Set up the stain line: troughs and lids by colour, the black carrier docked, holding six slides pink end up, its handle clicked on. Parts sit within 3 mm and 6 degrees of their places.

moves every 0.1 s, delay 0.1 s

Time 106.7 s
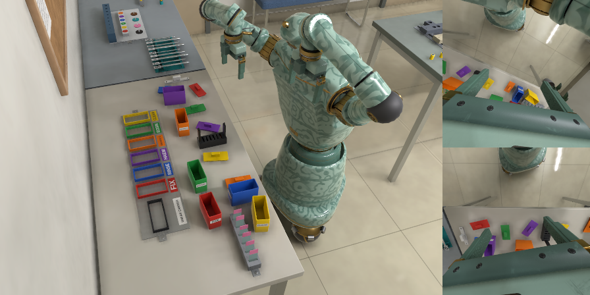C546 R511709560500600501551500414110e488677624 L567685492500600501551501414110e614665452

hold
R501499500
R501497501
R501495501e502495502 Le500499498
R501493501e503492502
R501492500e504490502
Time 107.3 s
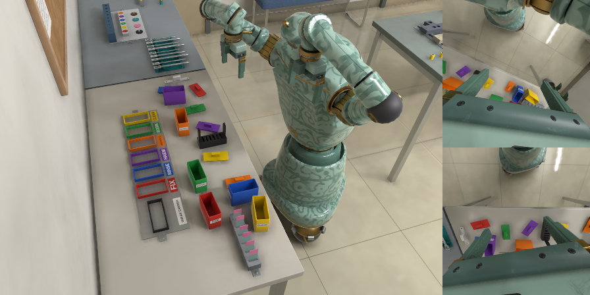C546 R511708560500600501552500414110e489676624 L567685492500600501551500414110e614665452

R501491500e505489502 Le500497497
R500488500e505487502 L500501500e501496497
R501486501e506485503 Le501495497
R502485501e506484503 Le501495497
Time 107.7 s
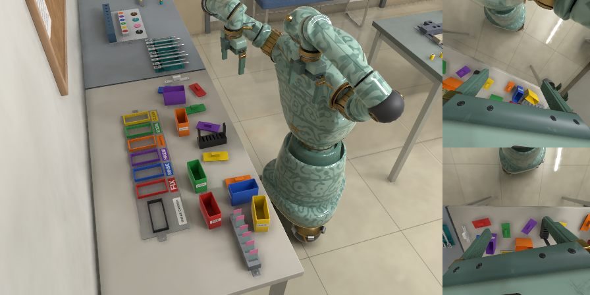C546 R511704560500600501551500414110e491671625 L567685492500600501552500414110e614664450

R501484500e507482503 L500500500e502494497
R500482500e507481503 Le502493497
R501480501500500501500e508479503 Le503492497
R501480501e508478503 L500500500e503492497
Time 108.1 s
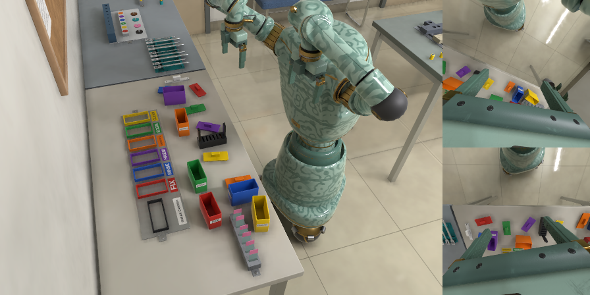C546 R511696560500600501551500414110e494664626 L567685492500600501552500414110e615661449

R501479500e508478503 Le503491497
R500478500e508477503 Le504490498
R500477500e509476503 Le505490498
R500477500e509476503 Le504491498
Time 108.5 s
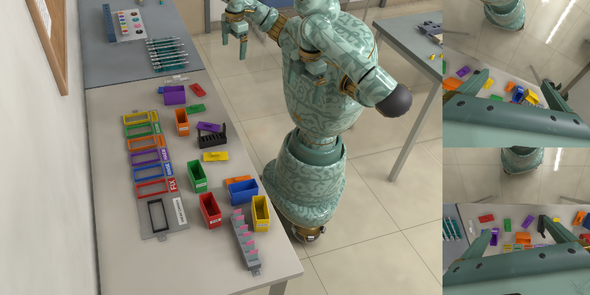C546 R512687560500600501552501414110e497654627 L567685492501600501552500414110e616657448

R500477500e509476503 Le504490499
R500476500e508476502 Le504490499
R501476500e508476502 Le505489499
R501477500e508476502 Le505489499
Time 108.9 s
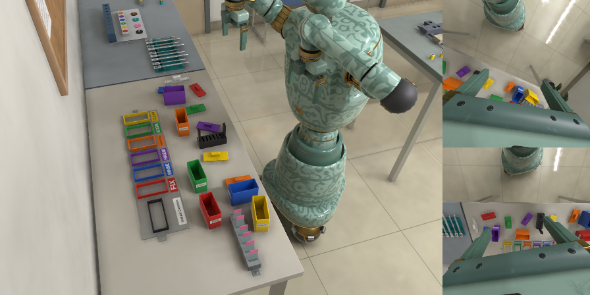C546 R512677560500600501552501414110e501644628 L567685492501600501552500414110e618653448

R500478501e507477503 L500500499e505489499
R500478501e507477503 Le504489500
R500478500e507476502 Le504488500
R500478500e507476501 Le504488500
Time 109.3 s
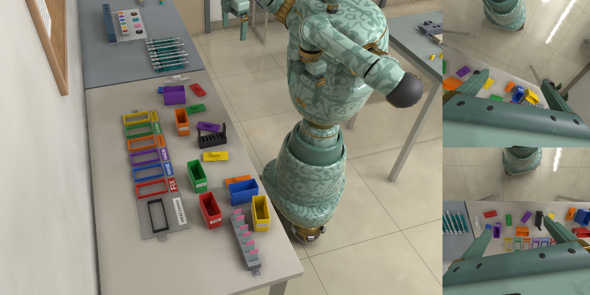C546 R511668560500600501551501414110e504634629 L567685492501600501552500414110e620648447

R500478500e507477502 Le504488500
R500480500e506478501 Le504489500
R500482500e505479501 L500499500e503488500
R500482500e505479502 Le503487501
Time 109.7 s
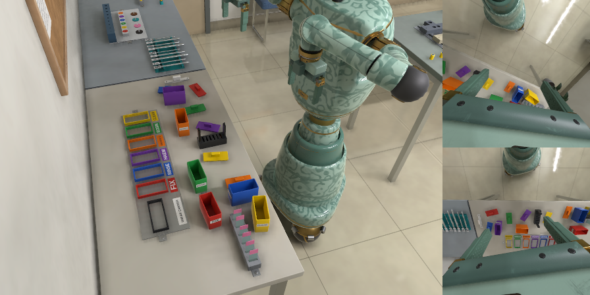C546 R511660560500600501551501414110e507624629 L567685492501600501552500414110e621643448

R501483500e504481502 Le503489501
R501485500e504483501 Le502491500
R500487500e503486501 Le502493500
R499489500e503488501 Le502494500
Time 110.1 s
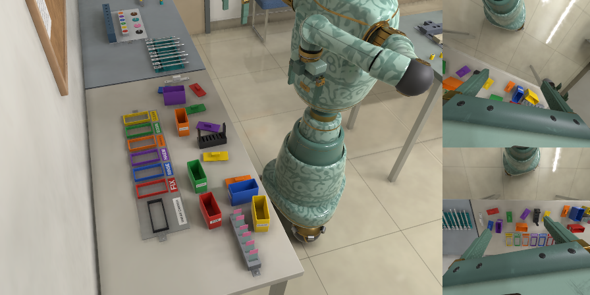C546 R511653560500600501552501414110e509616630 L567685492501600501552501414110e622639448

R500490500e503490501 L500498500
R501491500e503491501 Le501495500
R501493500e502493501
R500495500e501496501
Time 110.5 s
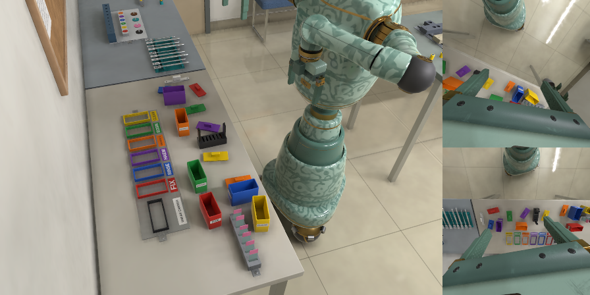C546 R511649560500600501552501414110e510611630 L567685492501600501552501414110e623636448

R500498501500500499500e501498500
hold
hold
hold
